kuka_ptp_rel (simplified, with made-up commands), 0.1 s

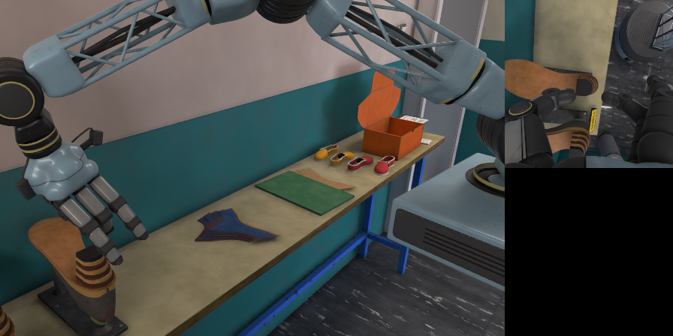R joints -39 57 34 66 -38 82 -117, 546 619 1055, 4 -31 -95, -98 -20 2, 42, tips 0 -34 159, 30 106 170, 0 31 161, -30 107 170. Torso joints 591. Camera -156 871 1468, 67 -63 -39, -68 -74 1

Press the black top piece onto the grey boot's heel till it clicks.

PTP_REL {A1 -0.08, A2 -1.29, A3 0.31, A4 0.74, A5 0.54, A6 0.61, A7 0.33}
GRIP(62.2)
SET_thumb({thumb_x 0.0, thumb_y -4.1, thumb_z 5.4})
SET_index({index_x 0.0, index_y 3.3, index_z -2.7})
SET_middle({middle_x 0.0, middle_y 3.7, middle_z 5.3})
SET_ring({ring_x 0.0, ring_y 7.5, ring_z -5.4})
